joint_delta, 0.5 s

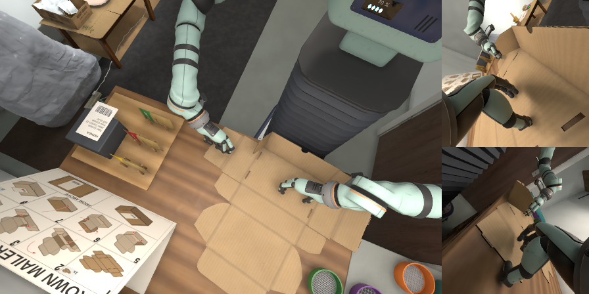R joints 30 55 -42 88 122 -57 -73, 453 -214 4, 22 19 -95, -2 98 19, 31, tips 13 9 91, 13 68 91, 5 37 62. L joints 48 41 -61 98 76 -52 -17, 451 51 15, 23 0 -97, -9 100 -2, 52, tips 13 -7 104, 18 -71 105, 4 -72 105. Torso joints 263. Base. Camera 633 -72 662, -27 -20 -94, -56 83 -2

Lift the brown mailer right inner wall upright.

R478485565477646424425499t500500500i500500501m500500500 L497490493481497503487508t500501500i504488499m500500500 T499 B500500500
